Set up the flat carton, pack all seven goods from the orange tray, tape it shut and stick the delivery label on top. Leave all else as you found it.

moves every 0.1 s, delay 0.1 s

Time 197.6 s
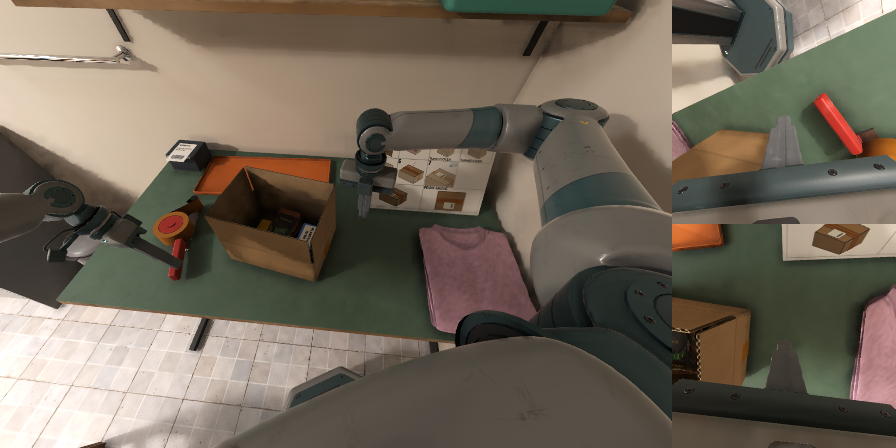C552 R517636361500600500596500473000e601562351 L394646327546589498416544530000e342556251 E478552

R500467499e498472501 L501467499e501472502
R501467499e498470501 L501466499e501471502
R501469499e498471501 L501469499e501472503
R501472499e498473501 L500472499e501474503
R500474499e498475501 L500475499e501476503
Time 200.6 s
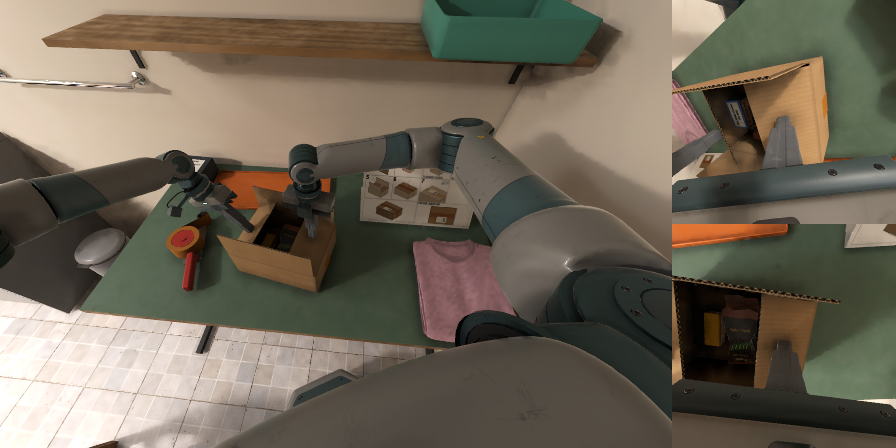C552 R480656359500600500596500472000e564577360 L432656363546589498416545530000e371566290 E478552

R483509510500500500540 L498512498
R471503515500500500540
R467501518500500500540
R466500517500500500540
R466500518501500500540
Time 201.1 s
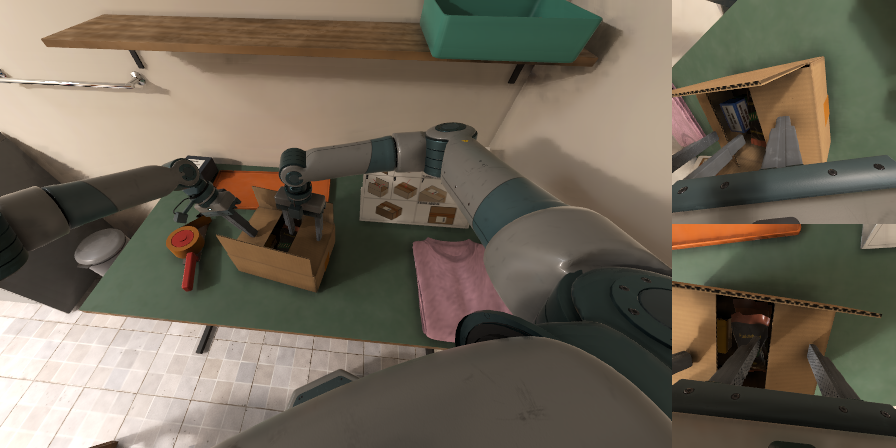C552 R473660363500600499596500472080e556579360 L433660363546589498416545530000e372569291 E478552

R467501518501500500519
R467502518
R475508513
R482513509 L501499497
R490514504 L497483495e496489499
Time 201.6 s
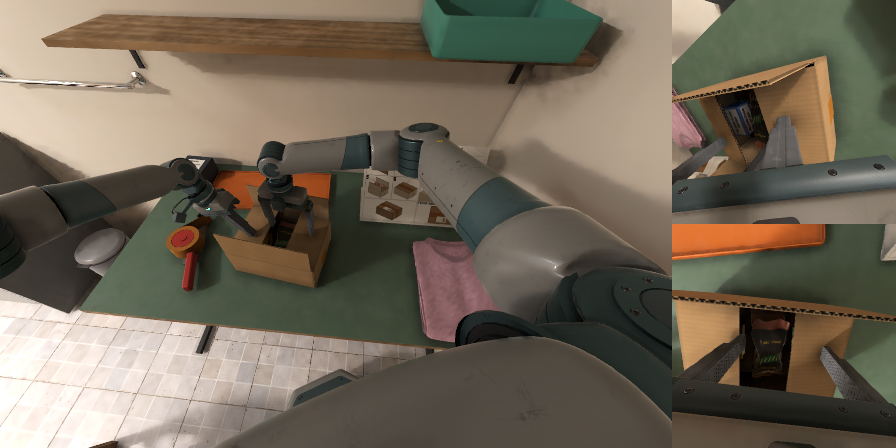C552 R462660369502600499596497473126e542579359 L432660363545589498415544530000e372568291 E478552

L491462493500500500500e487474493
L486444493503499503500e480460488
L485438491506499506500e477452483
Re500503499 L486439485508498508500e475449478
L489444478509498509500e475450474
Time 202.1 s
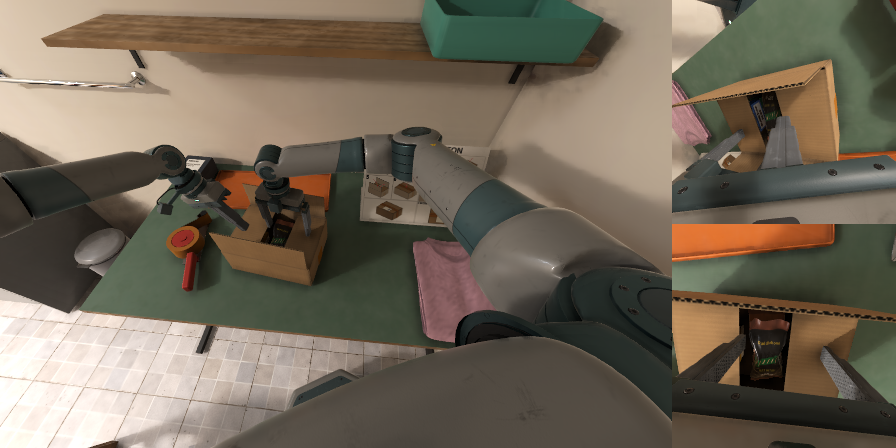C552 R459664371502600499596498472126e540581359 L429647361543590501414541531000e366558287 E478552

L497458464509498509500e476453471
L505471453510498509500
L511485444509497509500
L516494442509497509500
L524507448508498508500
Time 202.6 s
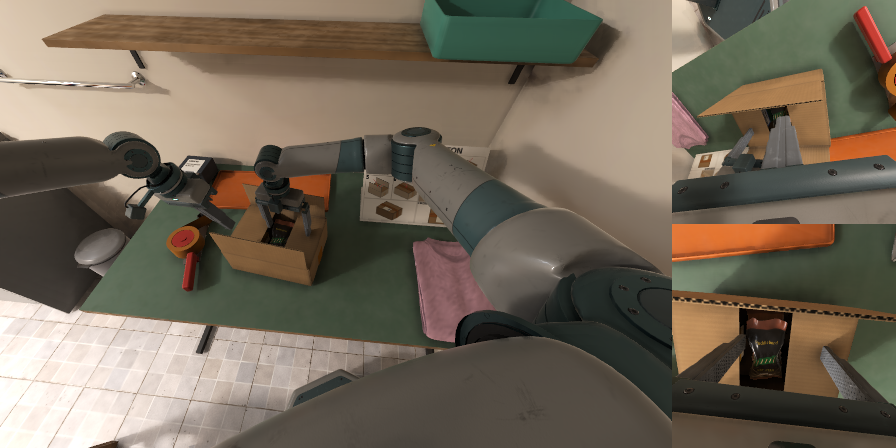C552 R459664371502600499596498472126e540581359 L428631347530594515409525532000e356539275 E478552

L531519457507499507500
L538532471
L540538485503499502500
L535530505505500499500e519527527
L526516523510500497500e513522518
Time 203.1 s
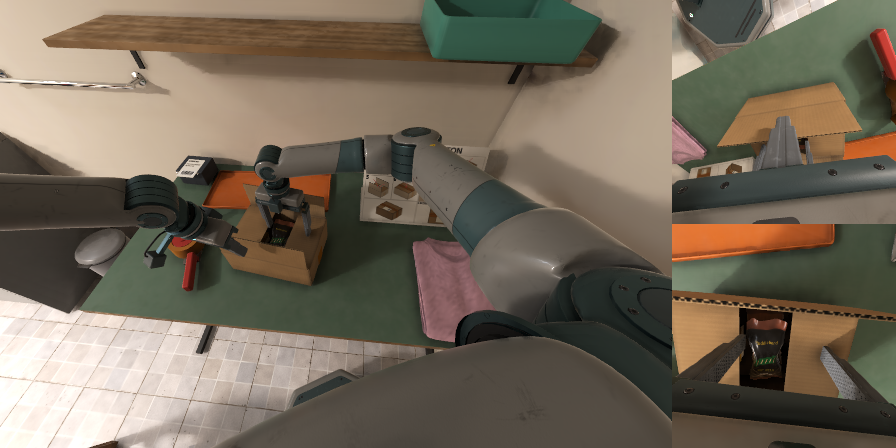C552 R459664371502600499596498472126e540581359 L438637333522595523406514532000e358539278 E478552

L518508534513500496500e507521510
L514507538514500496500
L512513536513499497500
L511519535513500497500
L510527531513500497500
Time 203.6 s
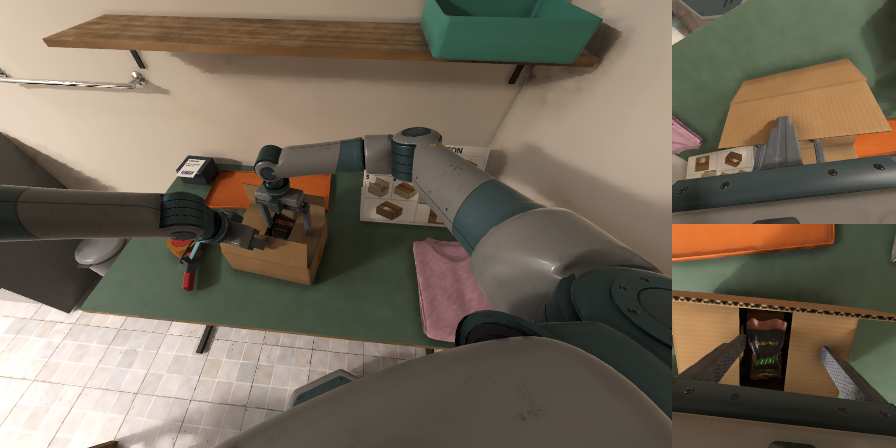C552 R459664371502600499596498472126e541581359 L447644343525590537406512533000e362549283 E478552

L509532526513500496500
L508536519513500496500
R499498499 L506537512512500497500
R499478500 L504529505509500498500
R500456501501501502460e507475507
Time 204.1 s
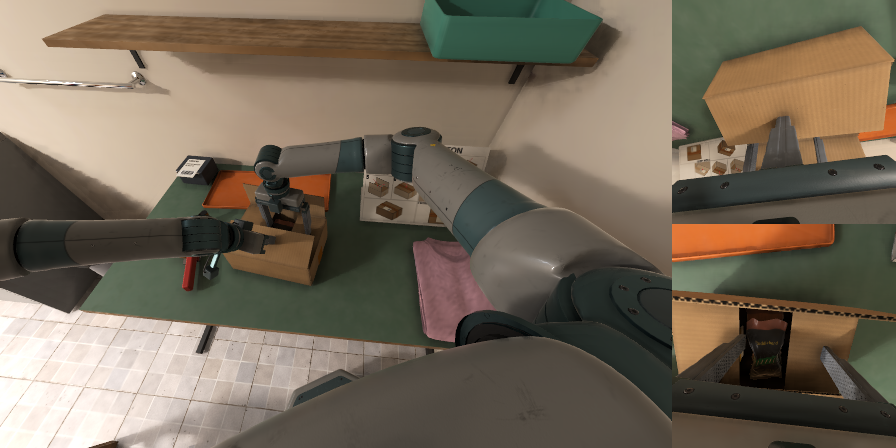C552 R459664371502600499596498472126e540581359 L450655354528580553407510535000e362568281 E478552

R500436502501501502460
R502431501500500501460 L501504497
R503448501500500501460
R502470500500500500460
R501488499500500500460
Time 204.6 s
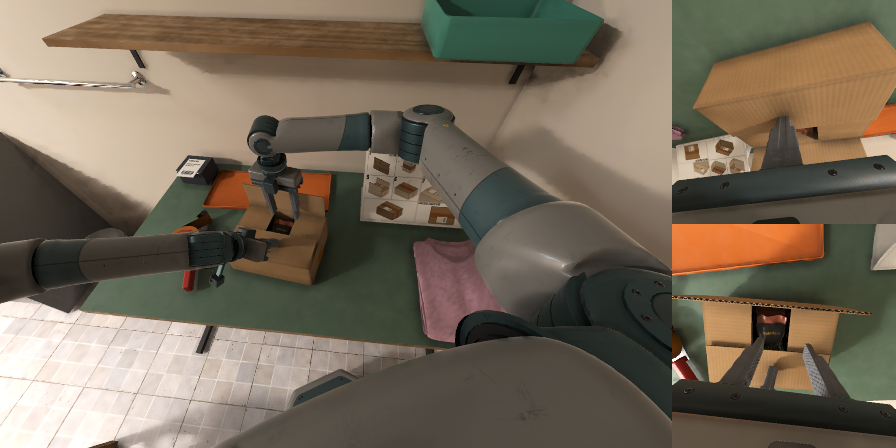C552 R459643372500600500596500472050e544569362 L451659354529577557407509535000e362575279 E478552

R501496499500500500460
hold
hold
hold
hold
R504482511
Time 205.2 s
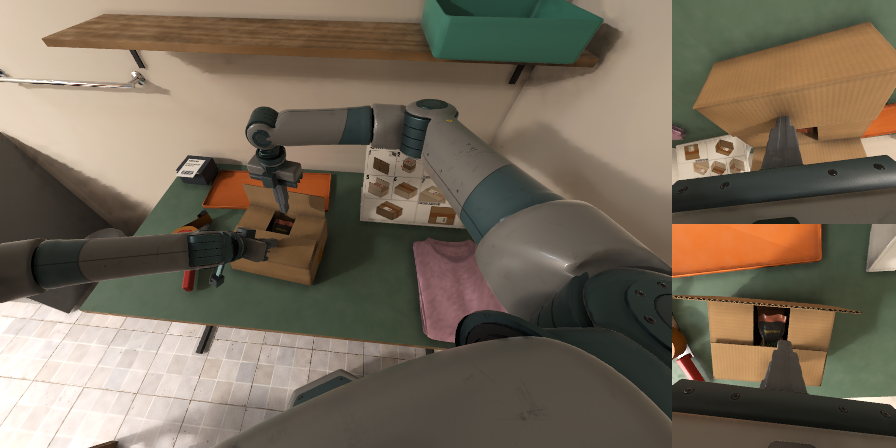C553 R459640371500600500596501472000e544568362 L451659354529577557407509535000e362575279 E478552

R508467525
R514466544
R517481553
R516509547
R511530530
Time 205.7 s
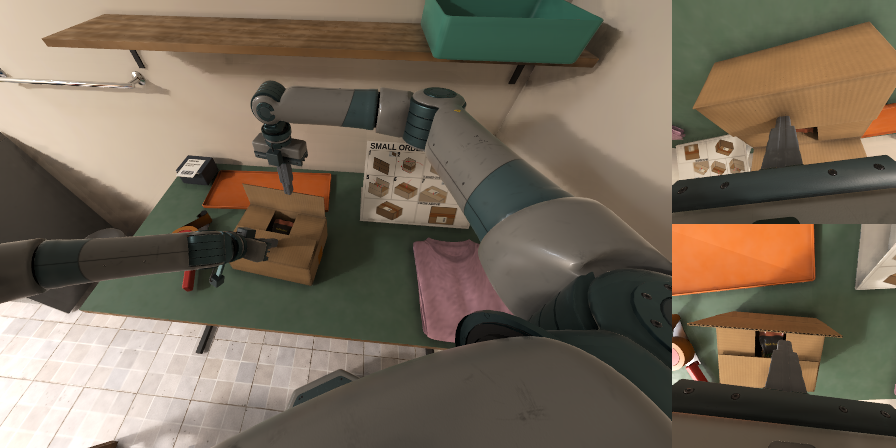C552 R463632385500600500596500472000e545563363 L451659354529577557407509535000e362575279 E478552

R503534504e494517498
R496526483
R492525469
R490531463500500499500
R489536464
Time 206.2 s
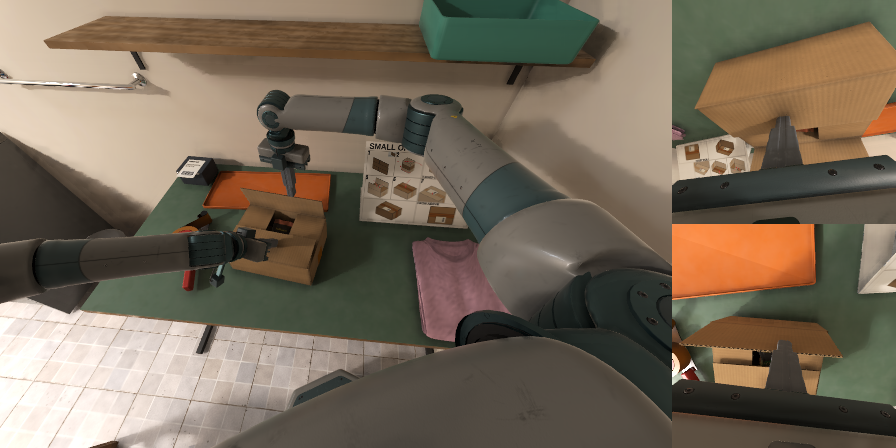C552 R463638385499600500596501472000e545566364 L450659355528577558407508535000e362575280 E478552

R489540467
R490543472
R490543475
R491540475
R491531468
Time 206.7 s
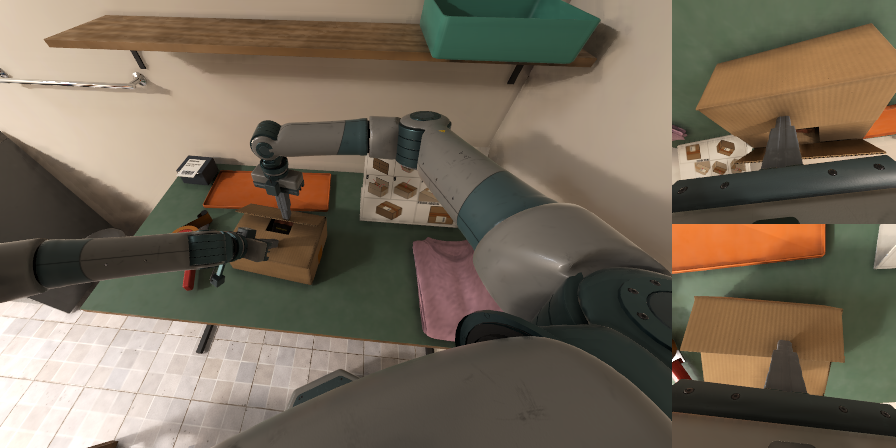C552 R459651372501600499596499472000e542573361 L451660354529577557407509536000e362575279 E478552

R491527467
R492527468 L499500498500501501500
R494521477 L495495497501507503500e498482503
R497513486 L491491494501514506500
L485486493501520508500
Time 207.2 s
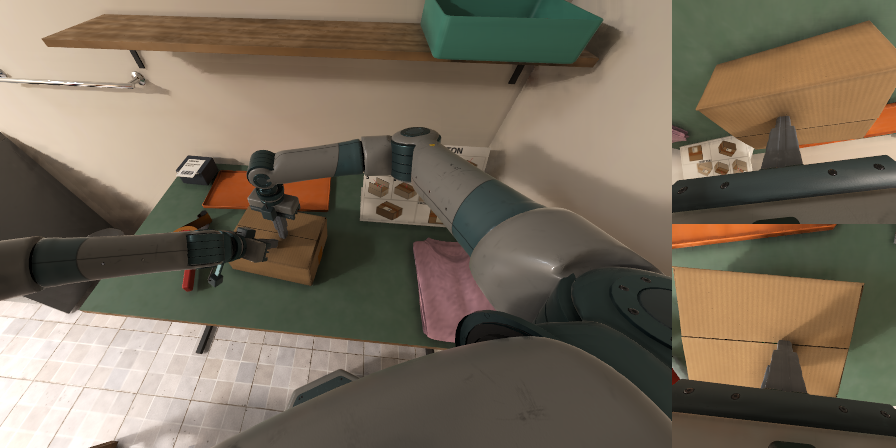C552 R456661362500600501596500472000e540581359 L451659353530577556408508539000e362574279 E478552

L483483492501523509540
L481483492501524509540
L478484493501525509540
R499502496 L476485494501525509520e509435510
R498502498 L475487495501524509500e512437510
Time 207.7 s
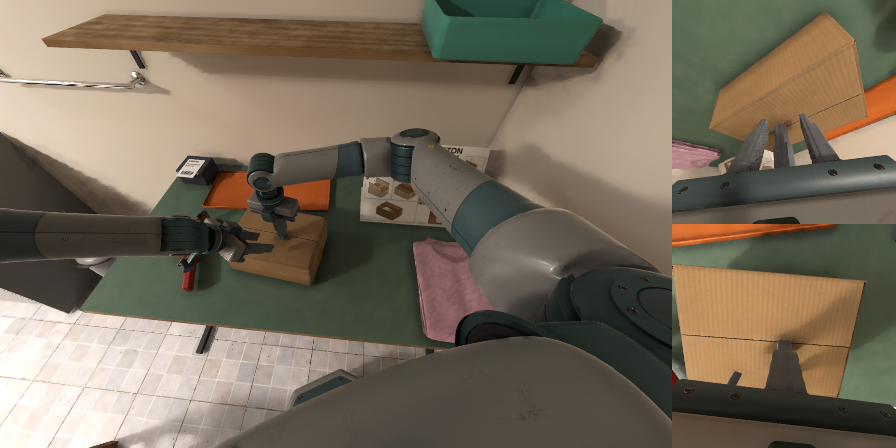C553 R456662361500600501596500472000e540581358 L444654351536580548423497563052e360554280 E478552

L476489496501521508500e516444511
L478491496501518507500e522448514
L480493497500516506500e526452516
L482495498500513505500e522464513
L485495499501511505500e512479506
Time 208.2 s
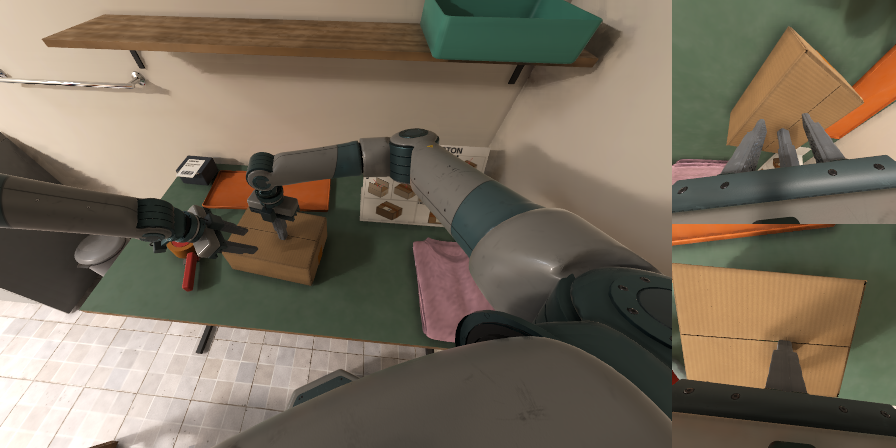C552 R456662362501600500596499472000e539581358 L434650349541584537447489584060e364532283 E478552

L487496499501510504500e498497497
L490497497501510504500e486513489
L490498496500510503500
L489498496501510503500
L482498496501514505500e469539472
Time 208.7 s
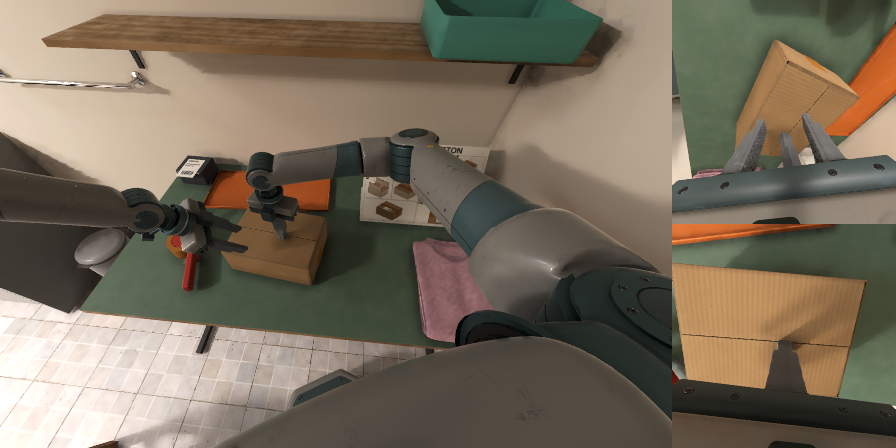C552 R456662361501600500596499472000e539581358 L429648350541585533458485590060e364530282 E478552

Re499499500 L475496497501519506500e469545470
L468497498501523508500e473544472
L465497498501524508500
L464499498502525508500
L465500499502525508500
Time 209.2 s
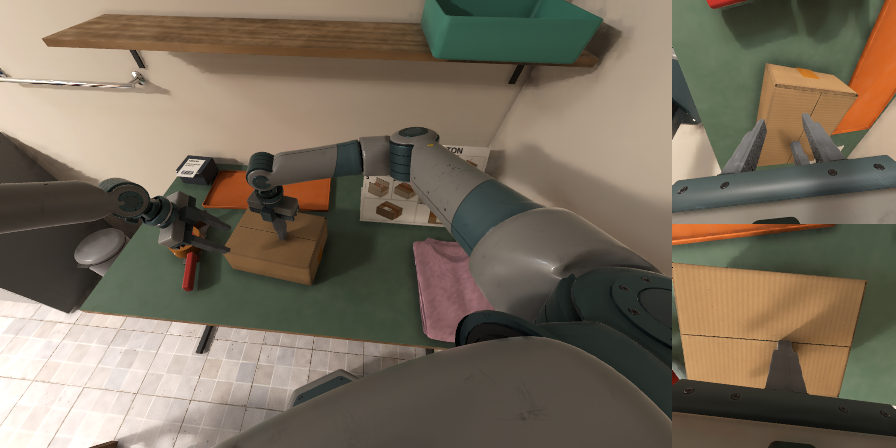C552 R456662362501600500596499472000e539581359 L419648349540588524483482597060e353543271 E478552

L465501500502525509500
L466502500502524509500
L466504500502524509500
L466505500502524509500e504505506
L467507501502525509500
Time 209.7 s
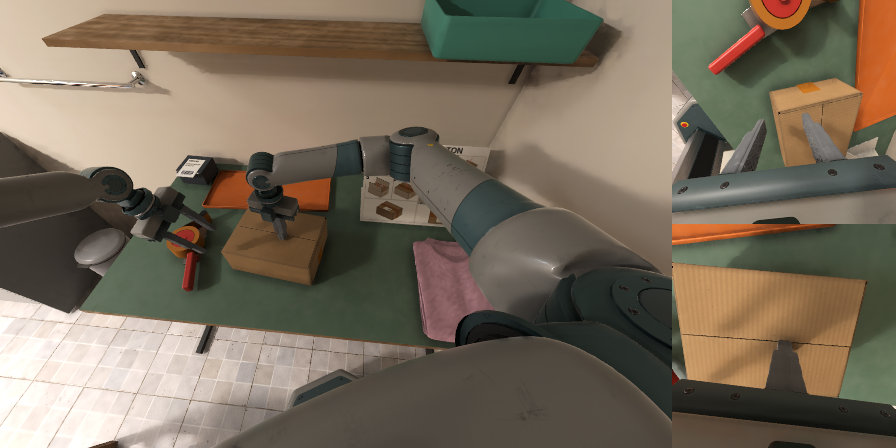C552 R456662362501600500596499472000e539580359 L404649349535593512522479595060e352548269 E478552

L468507502502525509500
L469509501502525509500
L470510501502524509500
L471512501502524510500
L472513501502524510500e509507513
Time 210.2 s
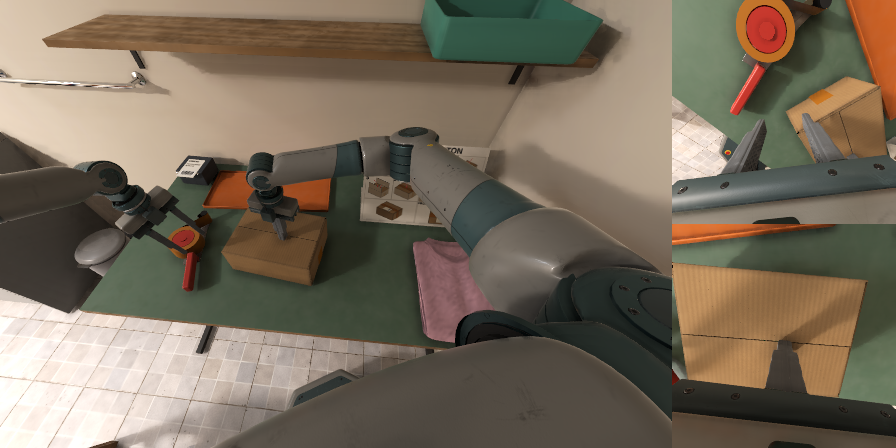C552 R456662361501600500596499472000e539581358 L392652350528596505552481583060e353551271 E478552

L474513502502524510500e510505514
L476514502502524509500
L479516501502524509500
L481517501502524509500
L484519501502525509500
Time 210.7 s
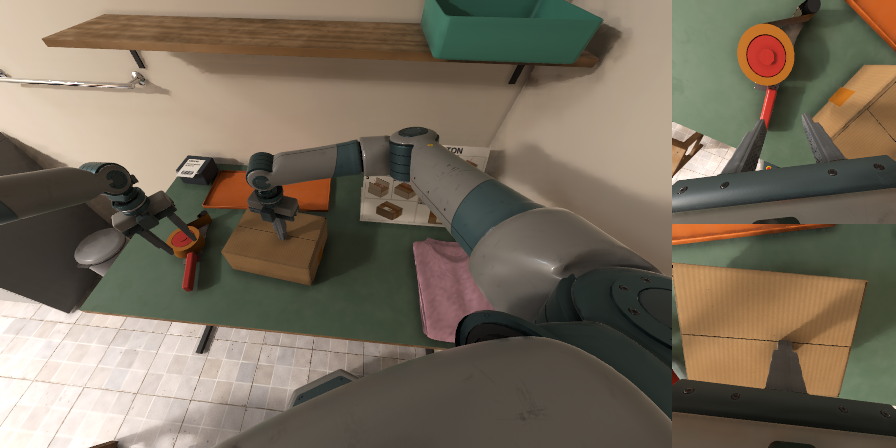C552 R456662361501600500596500472000e539581358 L382658351516599500578487561060e356553275 E478552

L487520501502525509500
L490521501502524509500e511510514
L492520500502522509500
L495515500501516507500
hold
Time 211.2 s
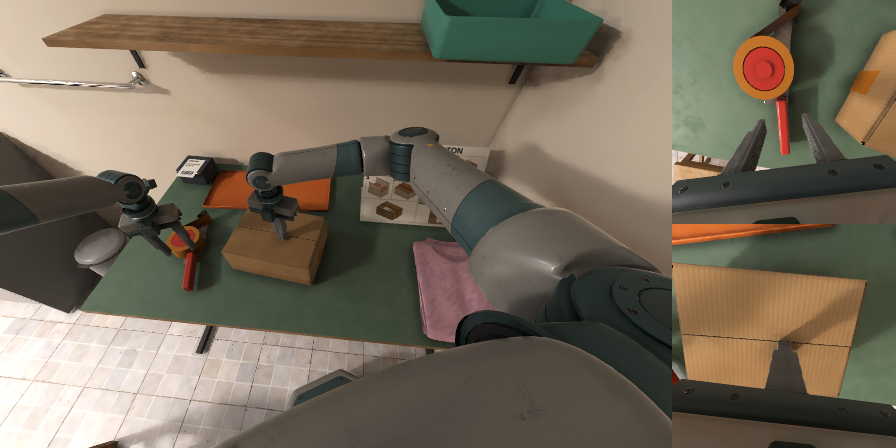C552 R456662361501600500596499472000e539581358 L376667351503600499596498528060e359556278 E478552

hold
hold
L501499499
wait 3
L501499499
hold
hold
L501512499
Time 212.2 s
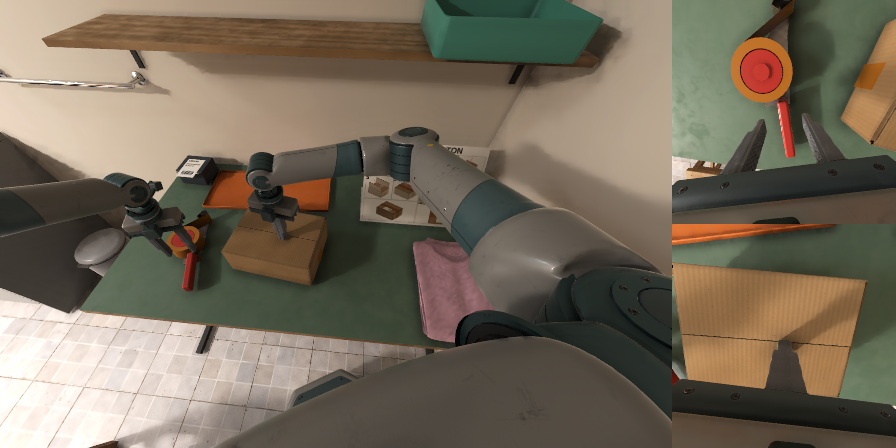C552 R456662361501600500596500472000e539581358 L376668351500600500597500523060e359557279 E478552

L501526500
L501538501
L501542502500499500500e515532511
L501543501e516533511
L501541500e516529509
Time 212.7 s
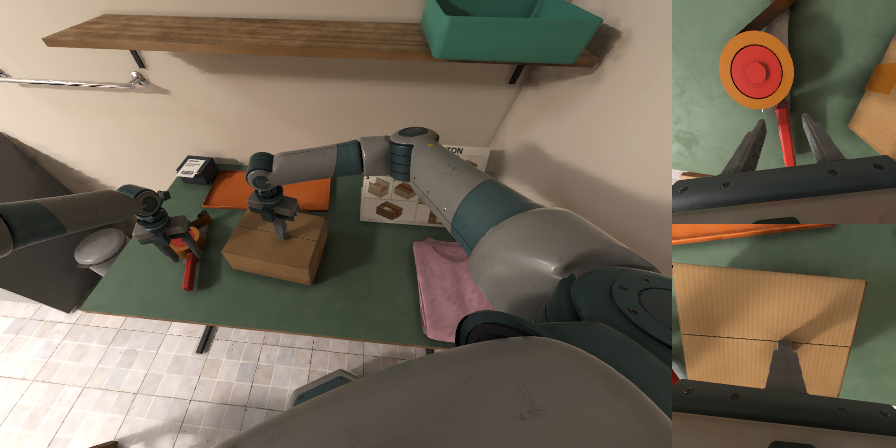C552 R456662361501600500596500472000e539580358 L376680352500600499597500524060e362564281 E478552

L501529499e512524507
L501516499
hold
L501501500501500500460
L501500500501500500460
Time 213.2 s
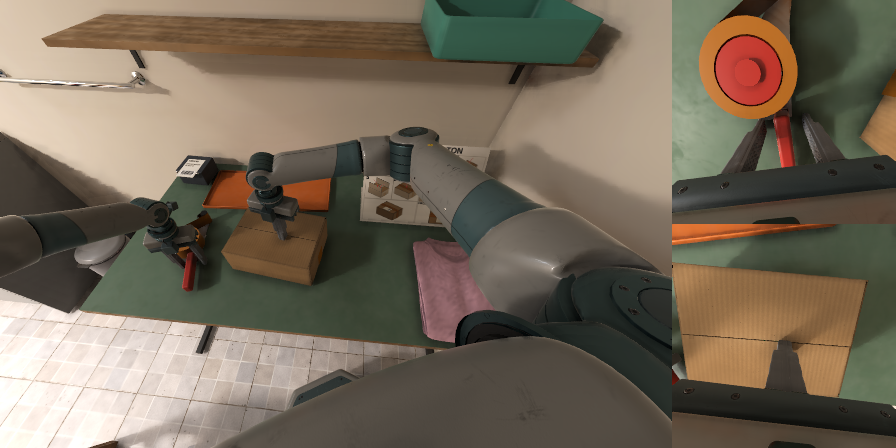C552 R456662361501600500596500472000e539581358 L376689352500600499597500524060e365572283 E478552

L500499499500500500460
hold
hold
L501499499
L501499499500500500463
hold
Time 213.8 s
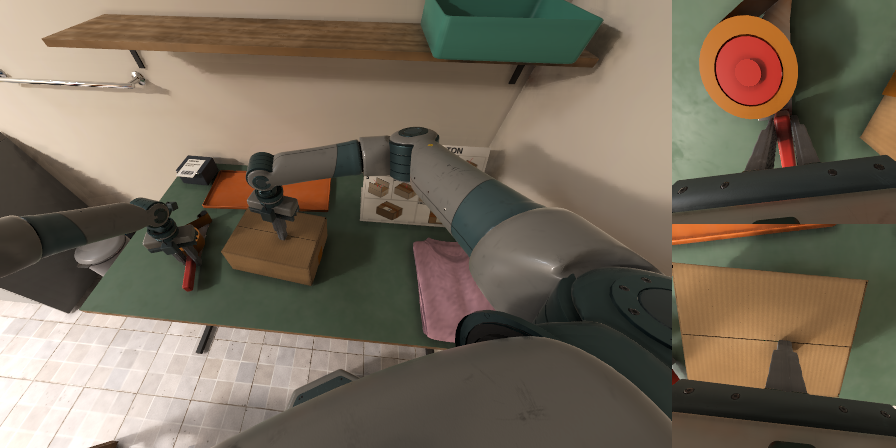C552 R456662361501600500596500472000e539581358 L376689352500600499597500524022e365572283 E478552

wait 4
R500500500 L501496499
R500499503 L501492500
R495498507500496501500 L500488500
R489498511500493501500 L500486501
R482499511 L500485500
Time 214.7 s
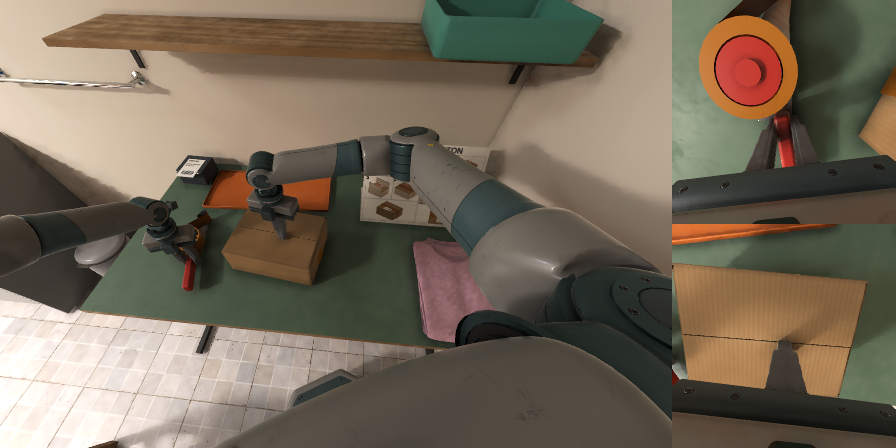C552 R456662362501600500596499472000e539580358 L376689351501600499597499524022e365571283 E478552

R479500508 L500484500502500501500
R482502505501498500500 L500484500
R489504502 L500486499
L501489499
L501493500
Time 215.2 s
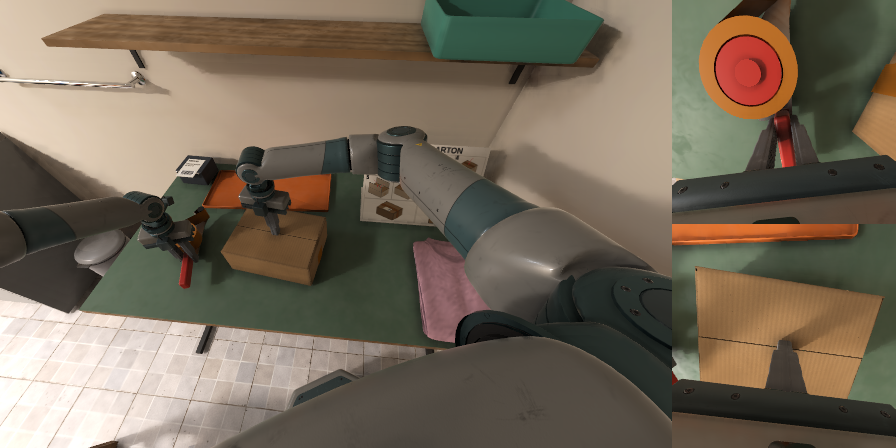C553 R450661365501600500598499478000e532580357 L376683351501600499597500524022e363568282 E478552

hold
hold
R499502499500500501500
hold
hold
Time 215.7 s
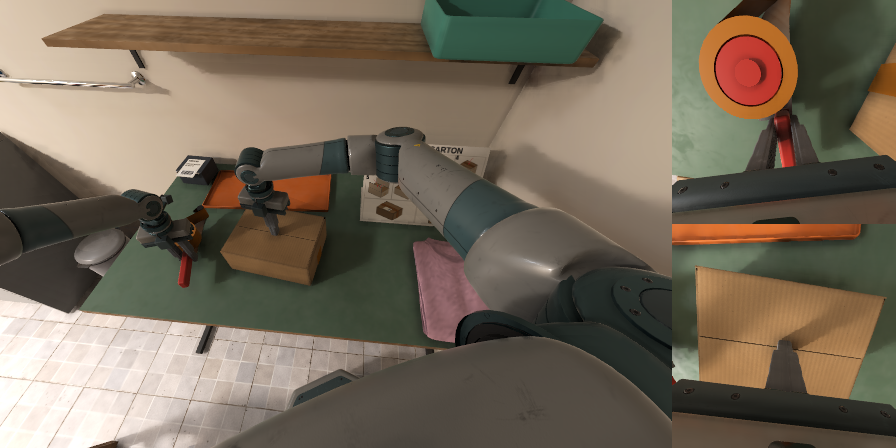C553 R449662366501600500598499478000e532580357 L376682352501600499597500524022e363567281 E478552

hold
Re498499500
Re496489502
Re493475505
Re489465506
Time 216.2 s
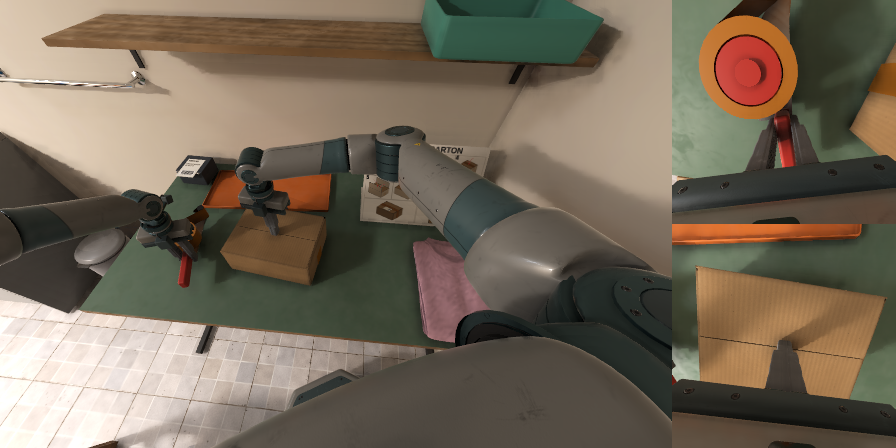C553 R449662366500600500598500478000e532579358 L376682352501600499597500524022e363567281 E478552

Re488462505
Re486463503
Re484462501
Re481463500
R501502498e480463498 Le502500503
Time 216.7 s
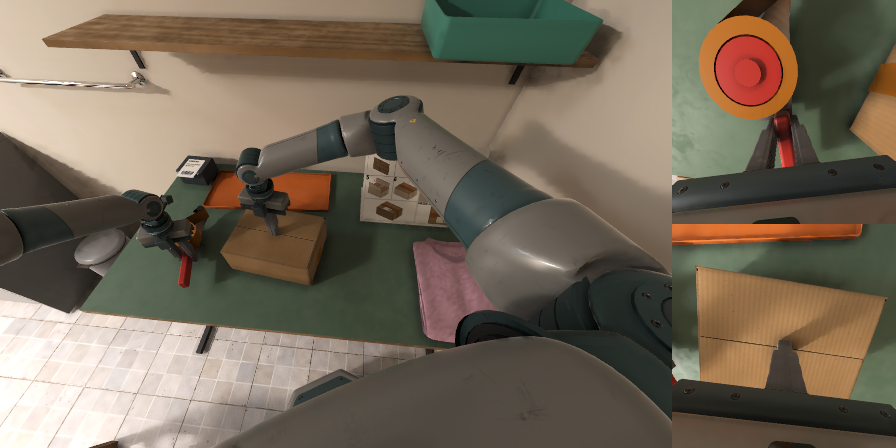C553 R449662366500600500598500478000e528564360 L376683351501600499597500524022e363567281 E478552

Re478464496 Le502500503
Re477465494 Le502499502
R501501499e480473494
Re484484495
hold
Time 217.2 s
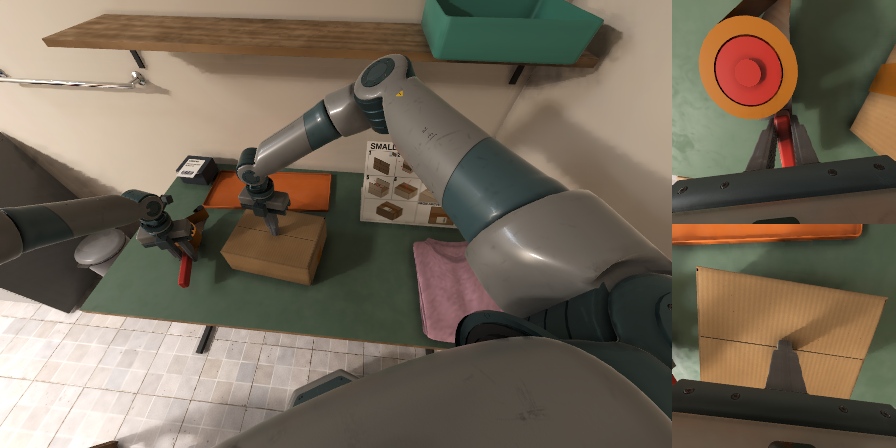C553 R449662365500600500598500478000e521549359 L376682351501600499597500524022e363567282 E478552

hold
hold
hold
L501483500
L502468500502500500500
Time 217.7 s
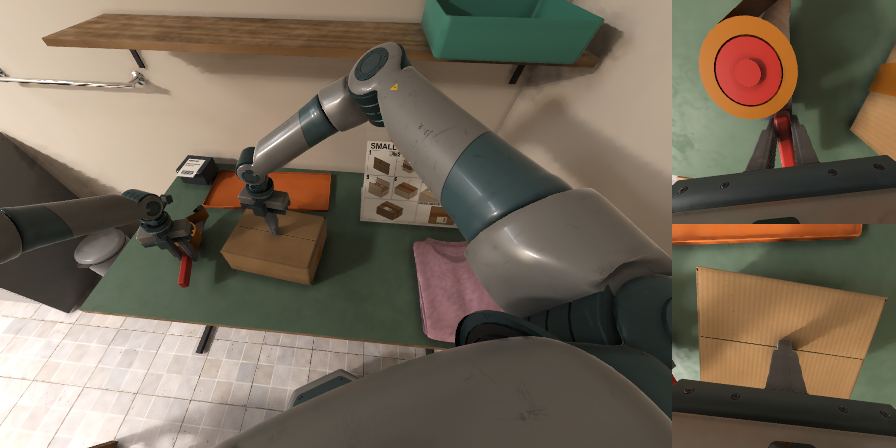C553 R449662366500600500598500478000e519546358 L376682351501600499597500524022e363566282 E478552

L505454499503497494500e485476488
L510448497503493487500e480478480
L517448495503490481500e477485473
L523448493504489478500e476491471
L530451490504488477500e477493470
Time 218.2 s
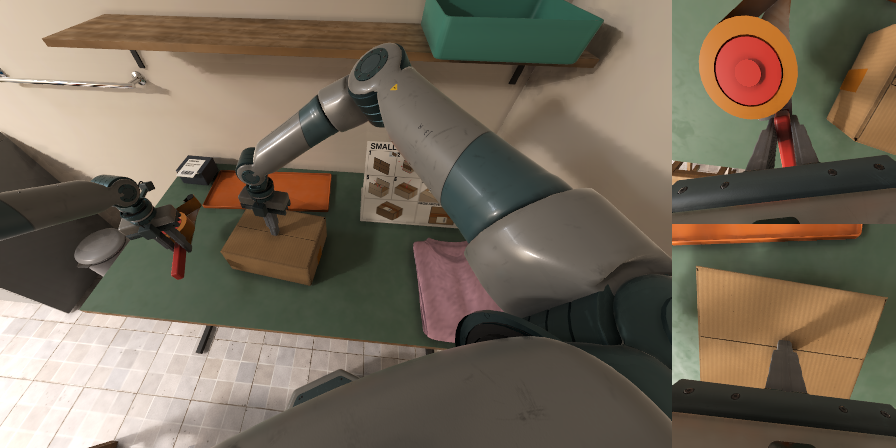C553 R449662366500600500598500478000e519546358 L379665351514599503594486531022e357559275 E478552

L536452488503488477500e479496470
L542455485503488477500e480497468
L548458483502487477500e482500469
L554460480502487477500e483502468
L559463478501487477500e485503470
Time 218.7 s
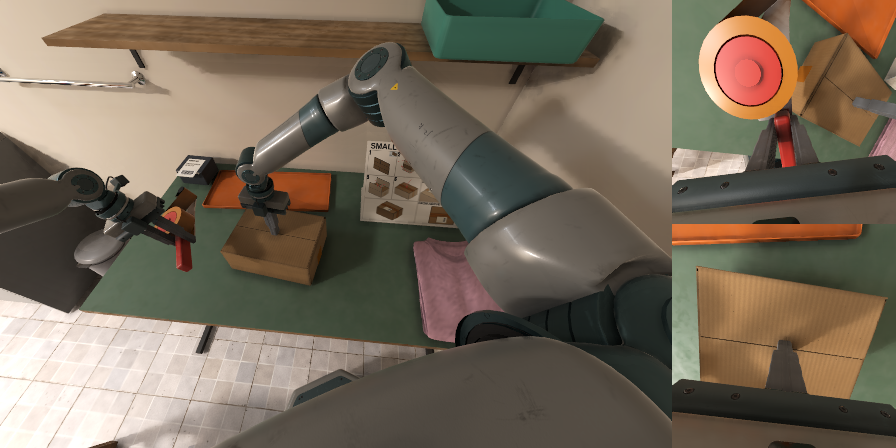C552 R449662366500600500598500478000e519546358 L392649347540591510581459543022e348555262 E478552

L564465476501487478500
L568467475501487478500
L571470475501487479500
L572473475500487479500e494509483
L572476475500487480500e496507488
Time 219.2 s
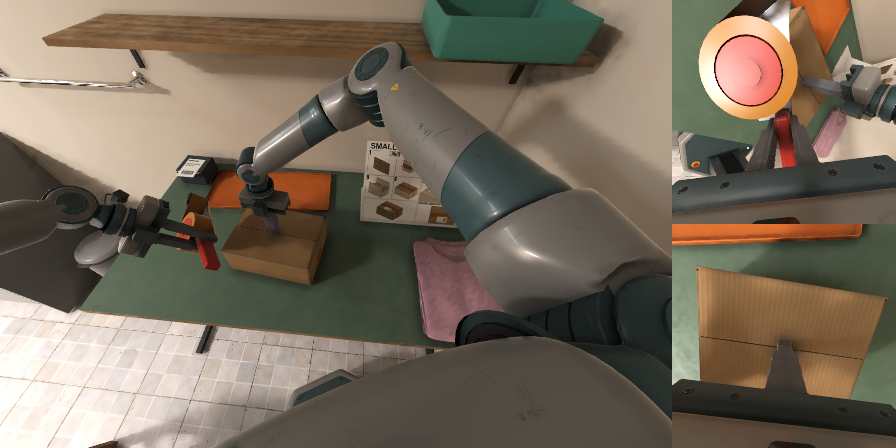C552 R449662366500600500598500478000e519546358 L420635337564573522553436556022e342557250 E478552

L572478475499487481500
L573481476499486482500
L571483477499487483500e505496513
L564485480500488485500
L555488483500491488500
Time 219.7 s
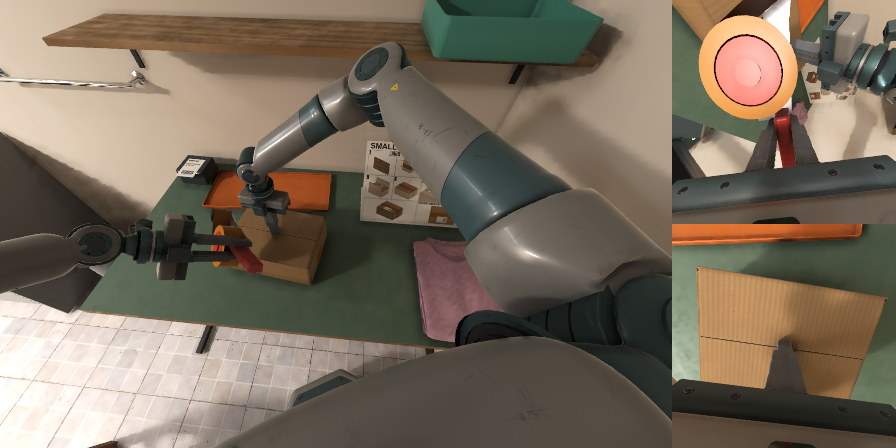C552 R449662366500600500598500478000e519546358 L445628329575557533527428564022e342558248 E478552

L548489485500492490500
L547490486499493490500e532457557
L553490485499490489500e537474559
L561492485498488488500e536505554
L566494485499485487500e541526557
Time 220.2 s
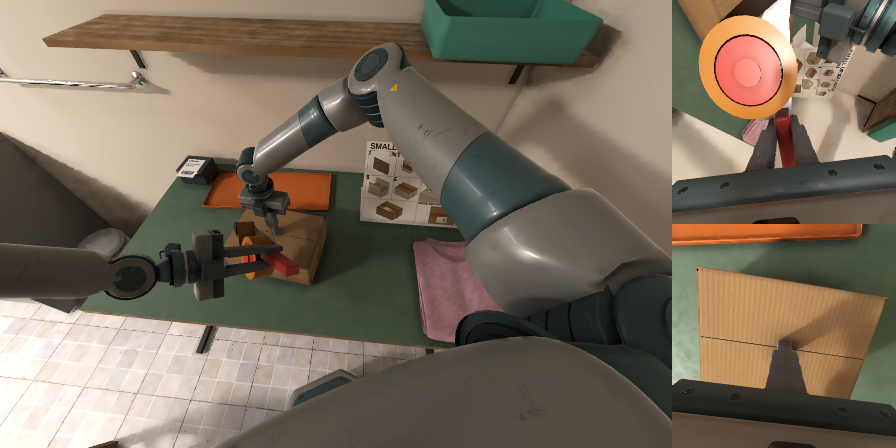C552 R449662366500600500598500478000e519546358 L466624323579544542506425566022e351543267 E478552

L569496486499484487500e547545557
L571496488499483486500e554559556
L572497491499483485500e562572551
L572499495499482485500
L570500499500481484500
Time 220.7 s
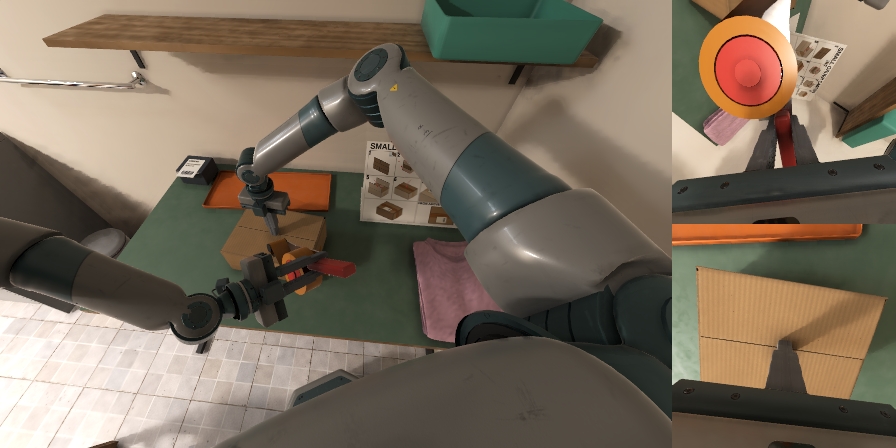C552 R449662366500600500598500478000e519546358 L496623319574529560475429565022e370560290 E478552

L566502505500479484500
L561504511501478484500
L553506519501478485500
L545508527501478486500
L534510536502477486500
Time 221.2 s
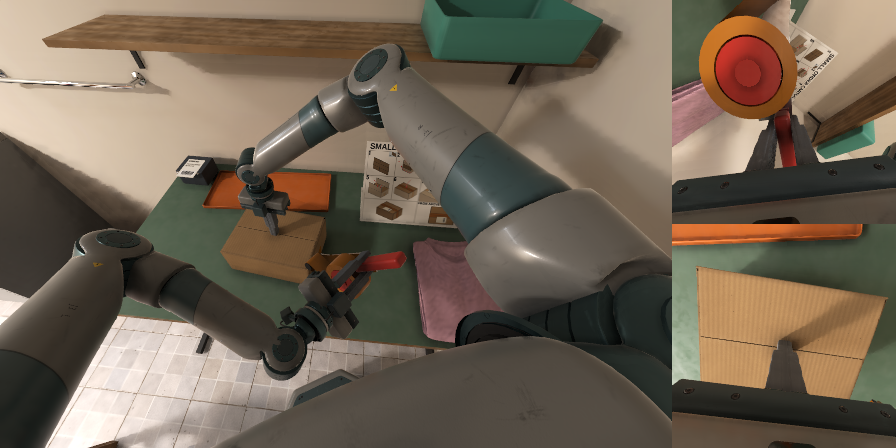C552 R448662366500600500598500478000e518546358 L518625322561516578447436555022e401595300 E478552

L523513545502477486500
L511516555503477487500e541537487
L500518562503478488500e532527490
L489518567504480489500e523518492
L483515561503483491500e515512494
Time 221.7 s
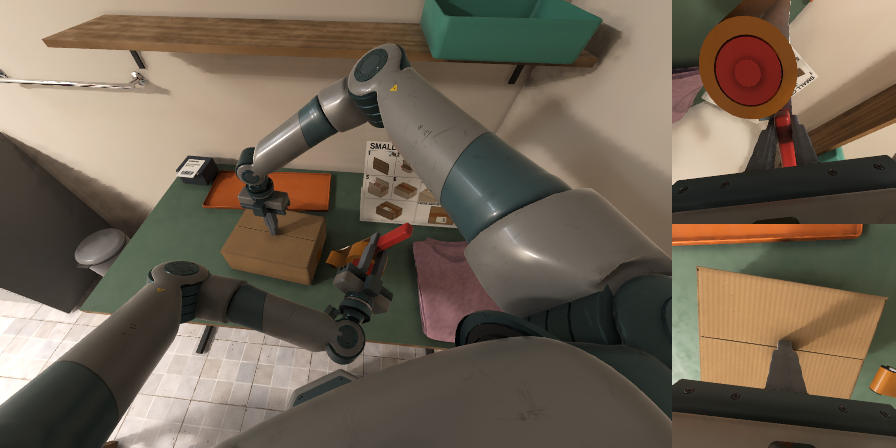C552 R448662366500600500598500478000e518546358 L527632343534504594420448530022e421614295 E478552

L485510542e507506497
L490504522501494498500e502502499
L495500508501498499500
hold
hold
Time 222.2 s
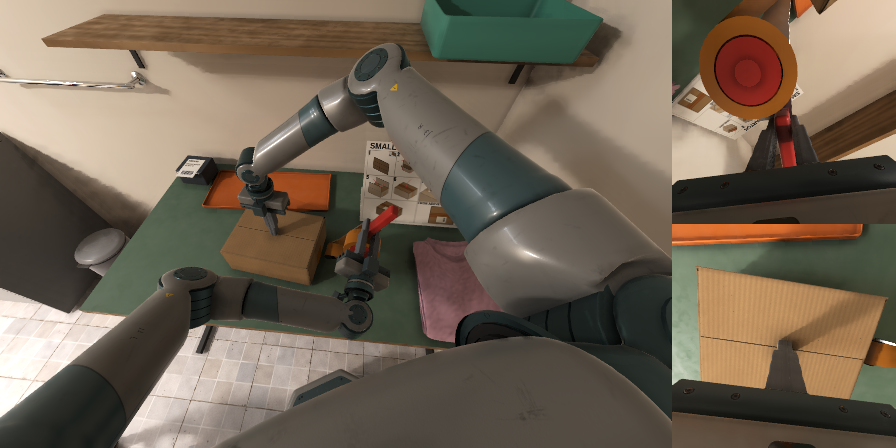C552 R448662366500600500598500478000e518546358 L523635356522500598414453519022e426617294 E478552

L489500502
L480502504
L477501504
L481500503
L486499502
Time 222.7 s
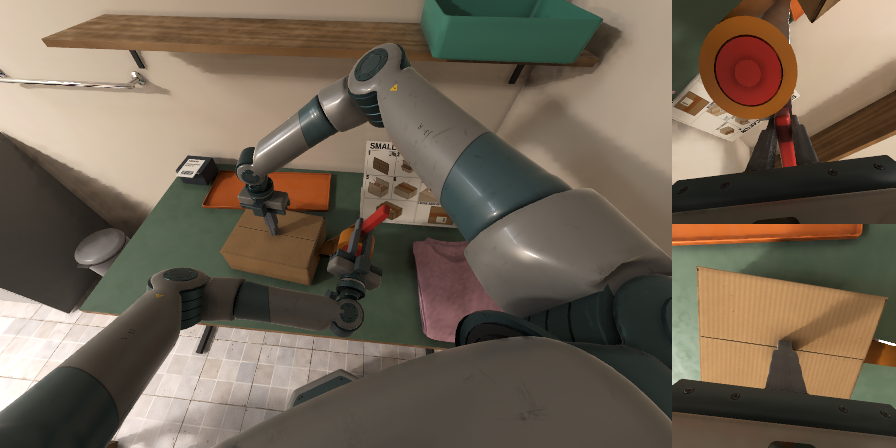C552 R448662366500600500598500478000e518546358 L518636357522500598414453519022e421617293 E478552

L489497502500499500500
L492490502e492492504
L493481501e493487508
L495473501e494484510
L497470500e495484511
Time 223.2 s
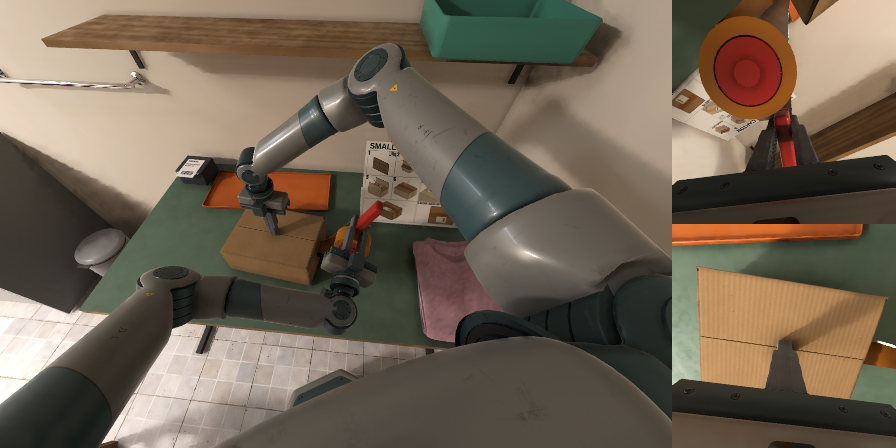C552 R448662366499600500598501478000e518546358 L514633357522500598413456520022e417615293 E478552

L499471500e498486510
L501474499e500487509
L500475500501500502500e499488508
L496476500501500501500e495488507
L490481502501500499500e489490504
